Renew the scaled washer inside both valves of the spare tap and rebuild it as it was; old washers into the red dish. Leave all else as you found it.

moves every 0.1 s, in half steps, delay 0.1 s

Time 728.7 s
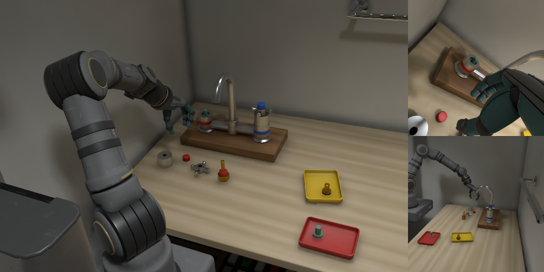C533 R469662517501600500572499570040t513513604i518566605m503566605e438582427

R582504622
R595502610502504501500
R588500586
R574500562
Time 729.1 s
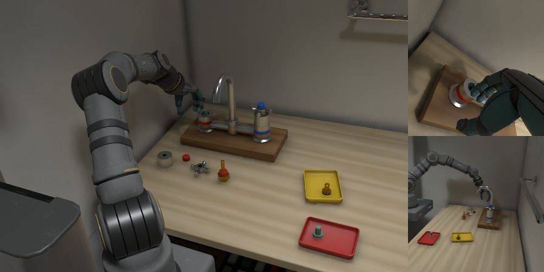C533 R478662536500600499573500568040t513513604i518566605m503566605e445594443

R547500536
R528500518
hold
hold
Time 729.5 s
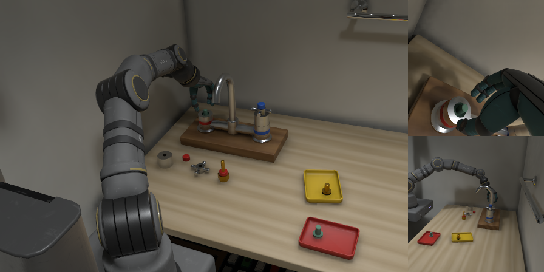C533 R487662544500600500573500568040t513513604i518566605m503566605e451602450

hold
hold
R503512499t500503500i500497500m500497500
R501522498t500506500i500495500m500495500
R501530498i500495500m500495500
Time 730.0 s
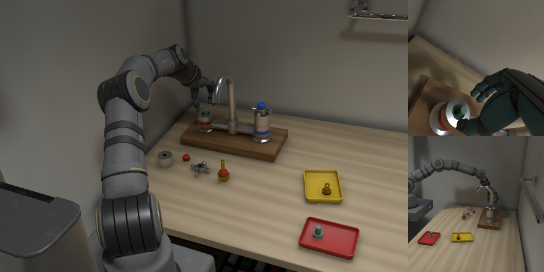C533 R488663545500600500573500568039t513514604i518565605m503566605e452602450

R501526498t500505500i500495500m500495500
Rt500504500i500495500m500495500
Rt500504500i500495500m500495500
Rt500504500i500495500m500495500
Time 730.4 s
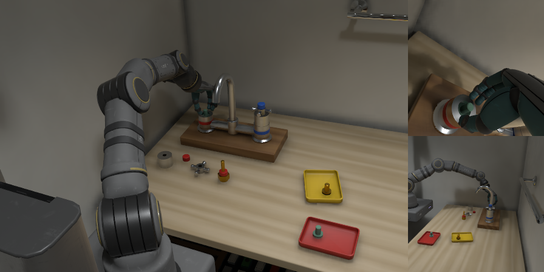C533 R488667545500600500573500568027t513520604i518559605m503559605e451603450

Rt500504500i500495500m500495500
Rt500504500i500495500m500495500
Rt500504500i500495500m500495500
Rt500504500i500495500m500495500
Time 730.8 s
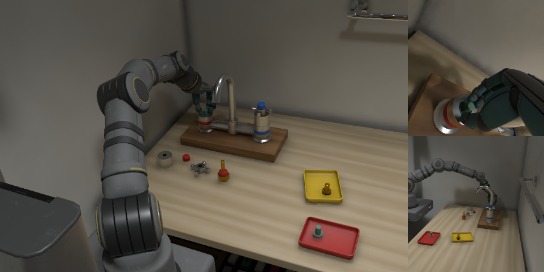C533 R488667545500600500573500568017t513524604i518553605m503553605e451603450

Rt500504500i500495500m500494500
Rt500504500i500494500m500494500
Rt500505500i500499500m500494500
Rt500501499i500497499m500498499
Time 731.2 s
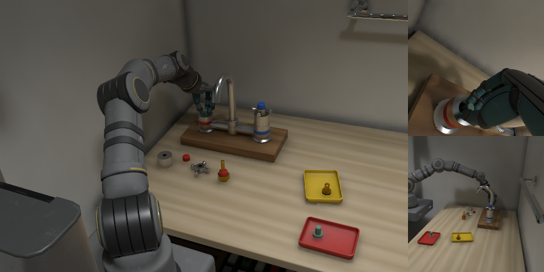C533 R488667545500600500573500568008t513528605i518549606m503547606e451603450

Rt500505498i499495498
Rt501509497i499491497m500499498
R503500499t501508497i499493497
R503498499t501507498
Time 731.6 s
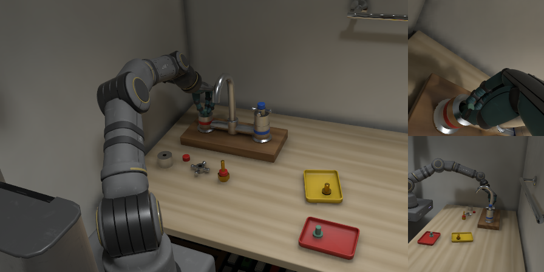C533 R488667545500600500573500568005t513528604i518548606m503545605e451603450

R503486499
R503468499m501500500
R501440498
R500414494
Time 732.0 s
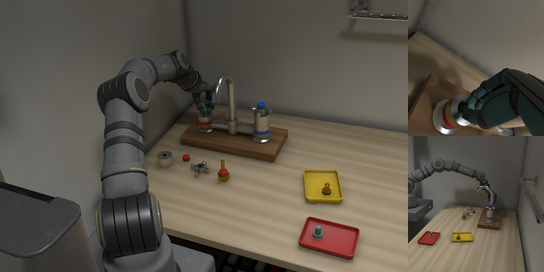C533 R488666545500600500573500568005t513529604i518548605m503545604e452603450

R495396477
R491386454
R483390426
R479394404
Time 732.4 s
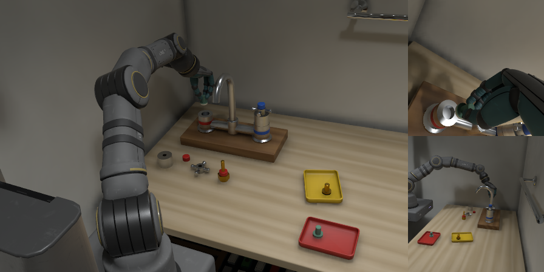C533 R487652542500600500573500568005t513529604i518548605m504545605e452597446

R478404386
R480414376500498500500t501509498i500493498m500499500
R484436365t501510497i500492497
R488458358497498501500t501511497i499491497m500498499
